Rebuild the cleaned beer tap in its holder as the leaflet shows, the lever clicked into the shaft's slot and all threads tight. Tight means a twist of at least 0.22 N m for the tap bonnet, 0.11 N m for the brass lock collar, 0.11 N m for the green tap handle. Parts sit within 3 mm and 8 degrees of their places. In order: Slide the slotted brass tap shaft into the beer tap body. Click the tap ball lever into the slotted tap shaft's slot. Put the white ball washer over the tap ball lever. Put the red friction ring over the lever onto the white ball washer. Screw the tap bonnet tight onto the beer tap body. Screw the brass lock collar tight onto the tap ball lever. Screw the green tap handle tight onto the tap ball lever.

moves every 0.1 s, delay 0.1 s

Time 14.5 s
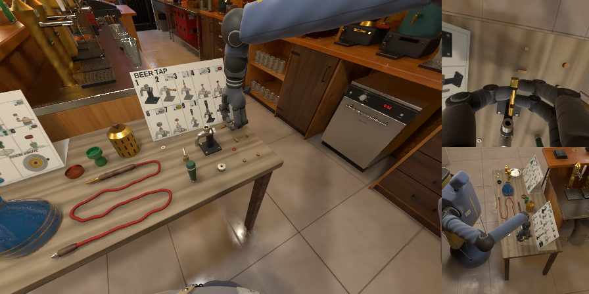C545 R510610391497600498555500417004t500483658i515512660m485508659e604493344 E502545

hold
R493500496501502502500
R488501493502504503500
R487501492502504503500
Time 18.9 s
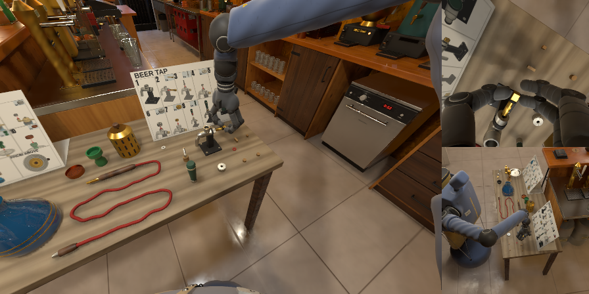C545 R503612389500600500581500441012t500482658i515516660m485516660e596490346 E502545

Rt500503500i500495500m500495500
Rt500503500i500495500m500499500
Rt500499500i500495500m500501500
Rt500500499i500500499m500499499
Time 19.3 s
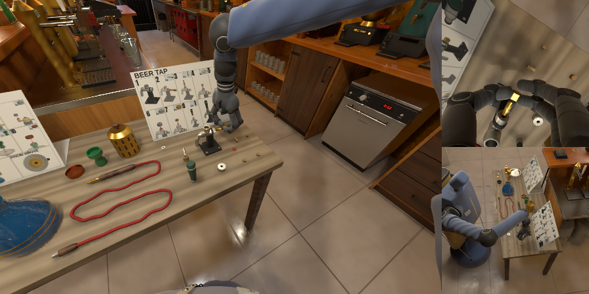C545 R503612389500600500580500441005t500485659i515510660m485514661e596490346 E502545

Rt500501498i500500499m500496498
Rt500504498i500499499m500495498
Rt500505498i500498499m500495498
hold
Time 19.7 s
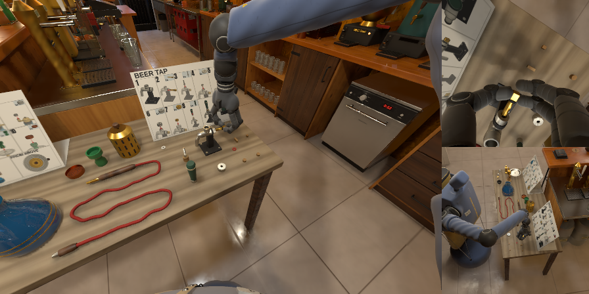C545 R503612389500600500580500441004t500485658i515509659m485513660e596490346 E502545

Ri500498499m500495498
Rm500494498
hold
R500498499
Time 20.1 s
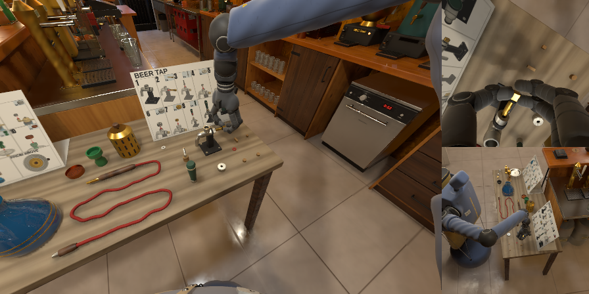C545 R503612389500600500580500441002t500486658i515507658m485513661e596490346 E502545

hold
hold
hold
R495497497
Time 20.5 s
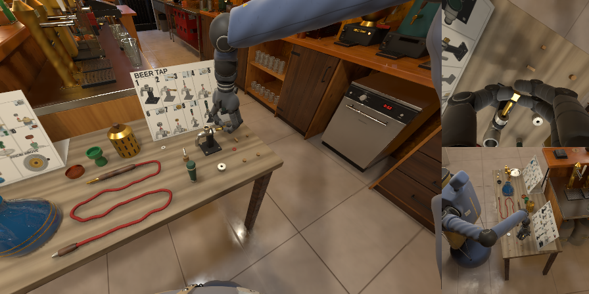C545 R503612389500600500580500441002t500486658i515507658m485513661e596490346 E502545

R492496494
R489496493
R488497493
R488498493
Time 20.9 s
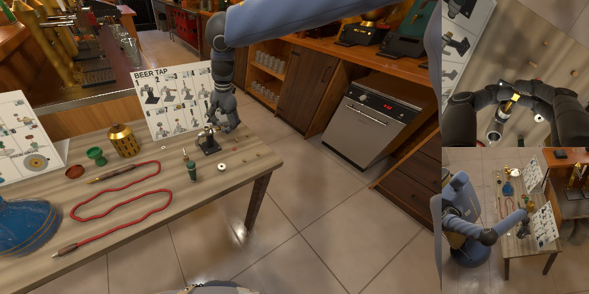C545 R499611387500600500581500441002t500486658i515507658m485513661e594490346 E502545

R489499493
R490499494i500499500m500493496
R492498495
R495498497
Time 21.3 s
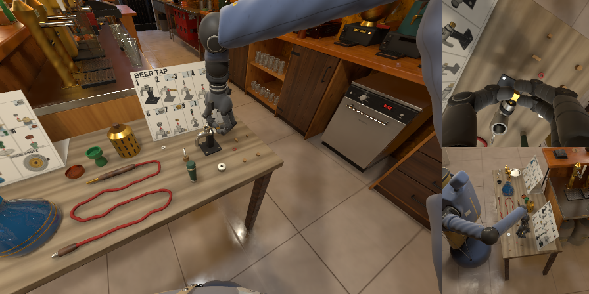C545 R496611385500600500580500441001t500486658i515506658m485513661e591490347 E502545

hold
hold
R498499499498500499500
R498499500496500498500
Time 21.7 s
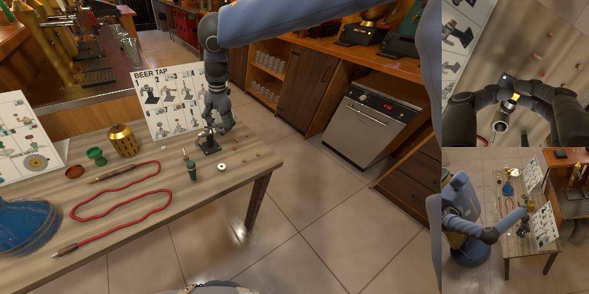C545 R496611385500600499580499441001t500486658i515506658m485513661e590490348 E502545

R499499500494500496500
R499499499493500496500e480499504
R498499499493500496500e480495502
R499498499495500497500e483493500
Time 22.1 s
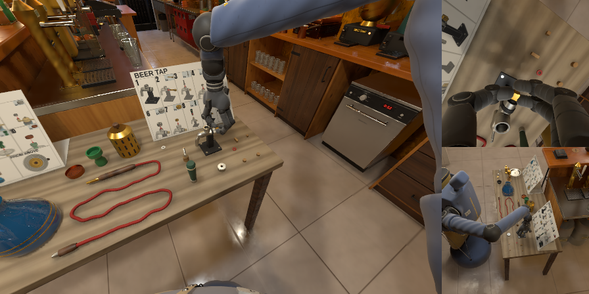C545 R496611385505599489580490441001t500486658i515506658m485513660e584489349 E502545

R499498499
hold
hold
Rt500502500m500496498
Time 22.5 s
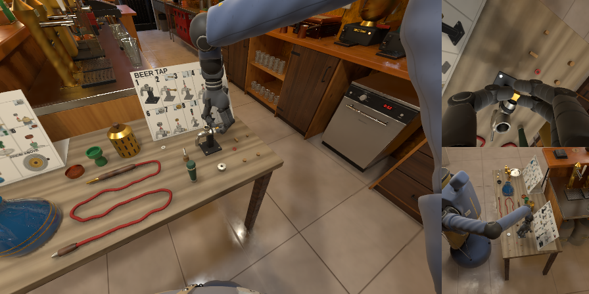C545 R496611385506599487580487441001t500486658i515506658m485513660e581487348 E502545

Rt500501500m500499500
Rt500498500i500502500m500501500
Rt500497499i500503500m500503500
Rt500496499i500505500m500504499
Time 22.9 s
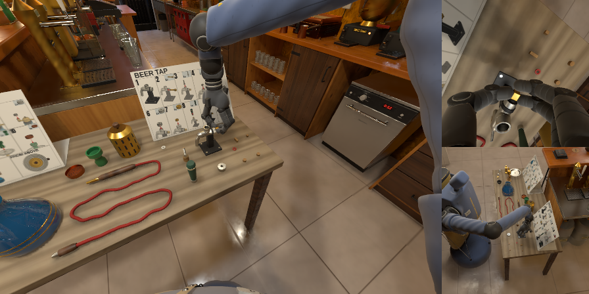C545 R496611385506599487580487441005t500484658i515507658m485515661e581487348 E502545

hold
Rt500497500m500502500
Rt500499500
R499494500t500493501i500511501m500507500
R498486501t500494501i500512502m500506500
